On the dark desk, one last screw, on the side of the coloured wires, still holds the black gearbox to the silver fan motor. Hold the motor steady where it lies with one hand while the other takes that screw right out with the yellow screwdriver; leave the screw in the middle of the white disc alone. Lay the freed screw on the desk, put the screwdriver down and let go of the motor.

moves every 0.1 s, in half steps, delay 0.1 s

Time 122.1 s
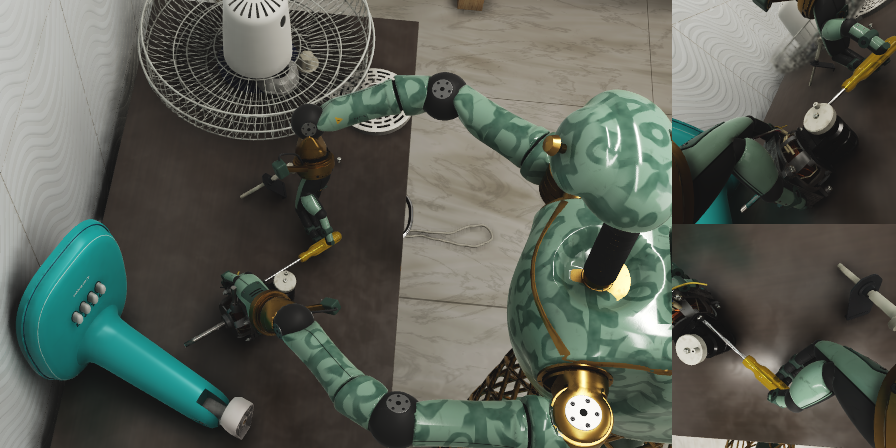C560 R504891468539546421463587532011t511526604i516549606m504550605e549837500 L475890438487599511560517422071t504501603i518415606m504419605e527838372

R502490492555504542500
R504488490568506550500
R508488486578506559500
R511490484582504563500e474440441
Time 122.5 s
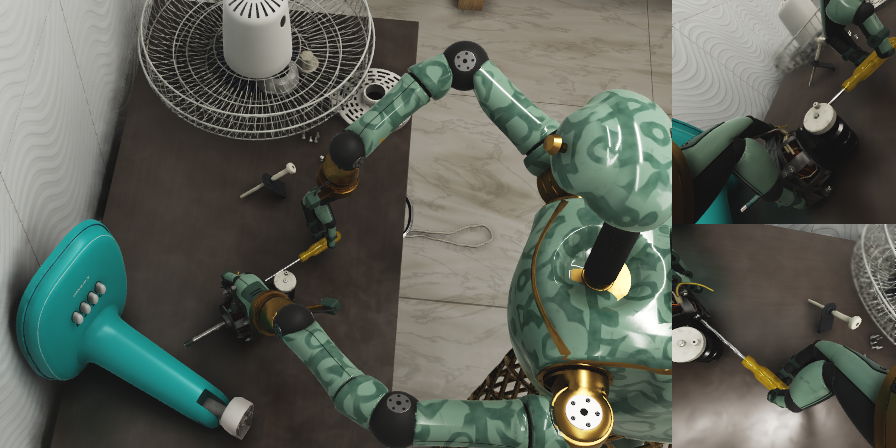C560 R504891468515586451443547567011t512526604i516549606m504550605e555823504 L475890438487599511560517422071t504500603i519415606m504419605e527838372

R509490484576502561500e454472424
R506492490543500539500e468490449
R506498498504500508500
R502504508463498471500
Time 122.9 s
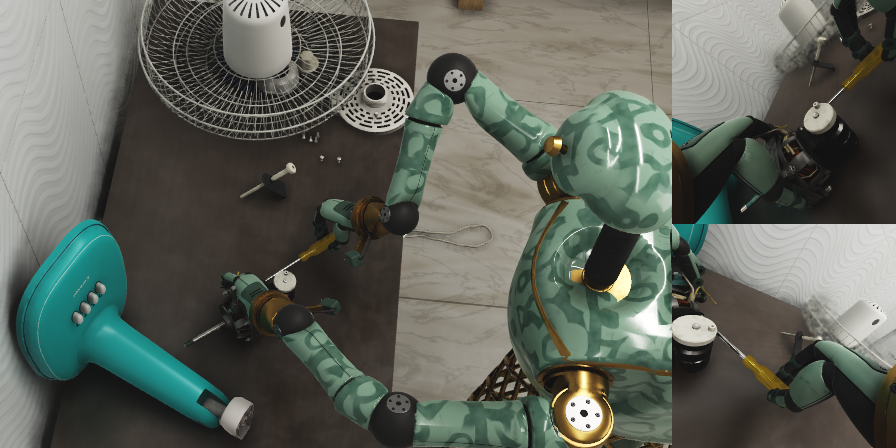C560 R505890468482598492436495577011t512526604i516549606m504550605e549815491 L475890438487599512560517422071t504500604i519415606m504419605e527838372

R498506512432496446500e546528574
R492504510418494441500
R490506508418494443500
R494506504430494452500
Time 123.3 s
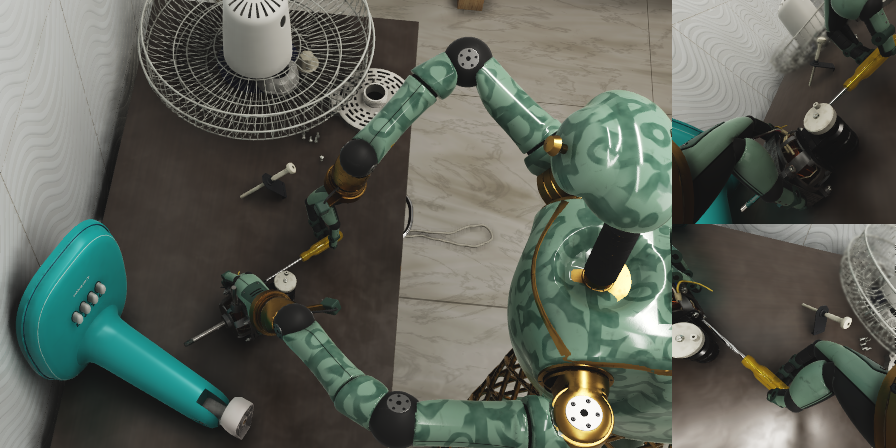C560 R505891469519582445445555563011t512526604i516549606m504550605e556820503 L475890438487599511560517422071t503500603i519415606m504419605e527838372

R498506500441494460500
R498508498447496464500
R498506496461498475500
R496500492482498489500
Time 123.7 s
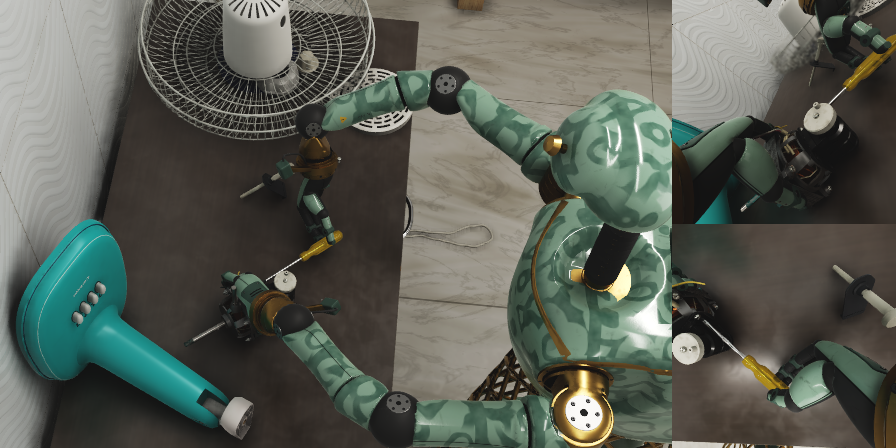C560 R505892469541541418466590528011t512526604i516549606m504550605e550835501 L475890438487599511560517422071t503501603i519415606m504419605e527838372

R494496492512500508500
R496492492535502525500
R500488492547504536500
R502488492555506542500t505517494m500496498
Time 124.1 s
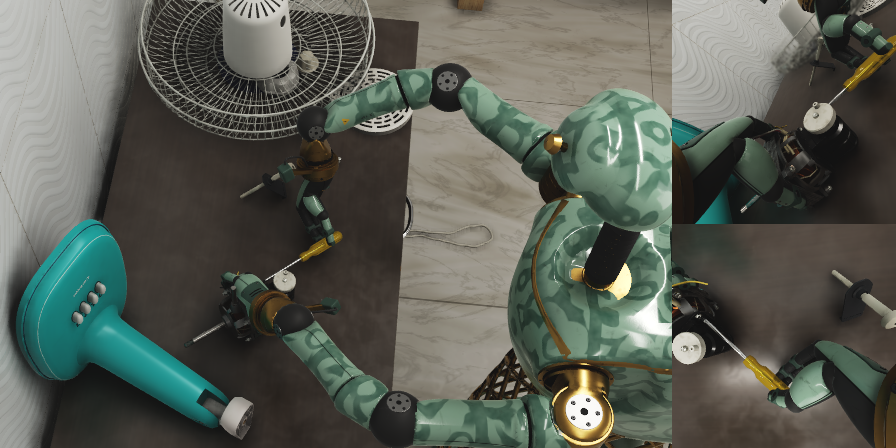C560 R504891468537554424459582539011t511526604i516549606m504550605e551834501 L475890438487599511561517422071t504501604i518415606m503419605e527838372

R502488490564506550500
R504486486574504556500
R509488484578504559500
R509490484576504559500e461456415
